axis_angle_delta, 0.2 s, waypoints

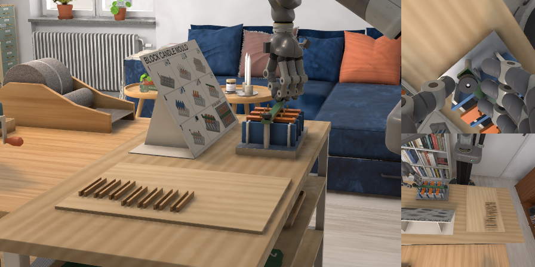R 539 -324 907, 0 0 -100, -82 58 0, 34, tips 0 -29 176, 30 25 178, 0 28 178, -30 25 177. Camera -26 1428 1264, 41 -87 -26, -90 -43 -1

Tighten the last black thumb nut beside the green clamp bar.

position: 0.0 0.0 0.0; rotation: 0.00 0.00 1.00 4.0; gripper: 3.4; thumb: 0.0 -0.1 0.0; index: 0.0 0.1 0.1; middle: 0.0 0.1 0.0; ring: 0.0 0.2 0.1
